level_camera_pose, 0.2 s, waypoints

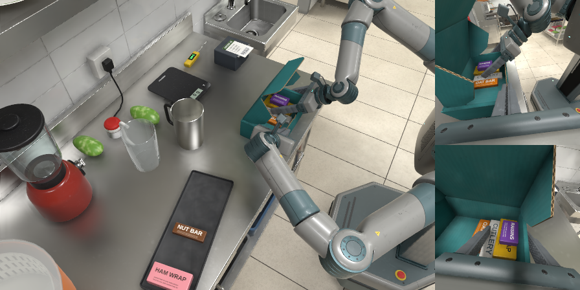R 229 931 926, -68 60 42, 52 0 85, 95. L 221 895 748, 44 57 70, 85 0 -53, 3. Base. Camera 968, -1 79 61, 100 1 0
R557733482432560542552500585095 L555724437544557570585500447003 B500500500

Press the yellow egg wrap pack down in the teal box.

R557732482431560541552502585095 L555724437543557570585500447004
